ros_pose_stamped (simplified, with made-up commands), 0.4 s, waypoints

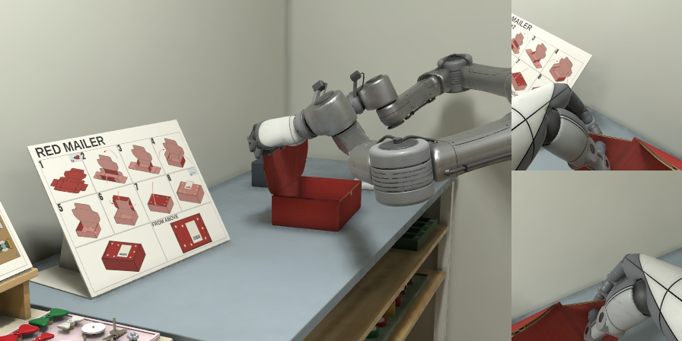R 709 -171 953, 48 66 -58, 81 -58 0, 0, tips 18 40 122, 20 58 123, 7 47 78, -11 44 69. L 727 119 957, 41 -71 -57, -86 -50 0, 0, tips 17 -36 122, 20 -56 124, 6 -47 80, -11 -43 71. Camera 222 1728 1259, 30 -93 -21, -95 -31 0
right_pose: {position: {x: 0.7086, y: -0.1707, z: 0.9531}, orientation: {x: -0.790, y: -0.404, z: -0.409, w: 0.211}}
right_gripper: {position: 0.0000}
right_thumb: {thumb_x: 0.0179, thumb_y: 0.0398, thumb_z: 0.1221}
right_index: {index_x: 0.0198, index_y: 0.0581, index_z: 0.1234}
right_middle: {middle_x: 0.0069, middle_y: 0.0473, middle_z: 0.0783}
right_ring: {ring_x: -0.0109, ring_y: 0.0440, ring_z: 0.0695}
left_pose: {position: {x: 0.7269, y: 0.1187, z: 0.9568}, orientation: {x: 0.767, y: -0.441, z: 0.403, w: 0.233}}
left_gripper: {position: 0.0000}
left_thumb: {thumb_x: 0.0173, thumb_y: -0.0362, thumb_z: 0.1224}
left_index: {index_x: 0.0196, index_y: -0.0564, index_z: 0.1244}
left_middle: {middle_x: 0.0064, middle_y: -0.0468, middle_z: 0.0801}
left_ring: {ring_x: -0.0107, ring_y: -0.0428, ring_z: 0.0714}

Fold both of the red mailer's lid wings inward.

right_pose: {position: {x: 0.7005, y: -0.1692, z: 0.9529}, orientation: {x: -0.802, y: -0.380, z: -0.415, w: 0.199}}
right_gripper: {position: 0.0004}
right_thumb: {thumb_x: 0.0190, thumb_y: 0.0525, thumb_z: 0.1180}
right_index: {index_x: 0.0212, index_y: 0.0485, index_z: 0.1176}
right_middle: {middle_x: 0.0069, middle_y: 0.0473, middle_z: 0.0742}
right_ring: {ring_x: -0.0109, ring_y: 0.0440, ring_z: 0.0656}
left_pose: {position: {x: 0.7179, y: 0.1182, z: 0.9564}, orientation: {x: 0.780, y: -0.418, z: 0.409, w: 0.221}}
left_gripper: {position: 0.0001}
left_thumb: {thumb_x: 0.0183, thumb_y: -0.0470, thumb_z: 0.1182}
left_index: {index_x: 0.0226, index_y: -0.0443, index_z: 0.1173}
left_middle: {middle_x: 0.0064, middle_y: -0.0469, middle_z: 0.0752}
left_ring: {ring_x: -0.0107, ring_y: -0.0428, ring_z: 0.0670}
